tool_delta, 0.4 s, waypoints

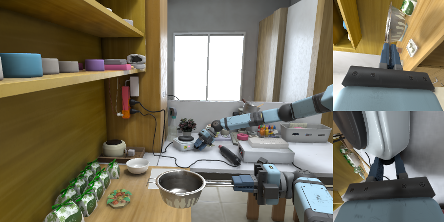R 199 506 1388, -68 72 -15, 66 69 30, 29. L 192 320 587, -100 3 9, 3 100 0, 4. Camera 535, 0 20 98, 100 0 0

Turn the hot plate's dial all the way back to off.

R500499500468500496497 L500500500501500500496
